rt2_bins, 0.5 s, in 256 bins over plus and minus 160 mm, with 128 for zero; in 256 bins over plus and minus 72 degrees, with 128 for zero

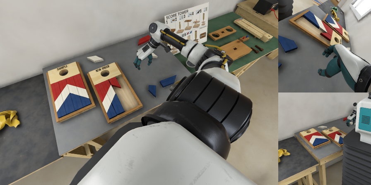R 373 -474 68, 0 0 -100, 42 91 0, 55, tips 15 12 124, 24 82 125, 7 82 125, -10 40 66, -21 39 60. Base. Head -48 60. Camera 37 -56 667, 33 -37 -87, -74 -67 0

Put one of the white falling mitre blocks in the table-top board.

0 99 54 128 128 128 123 108 128 128 128 128 128 128 128 128 128 128 128 128 128 128 128 128 128 128 128 128
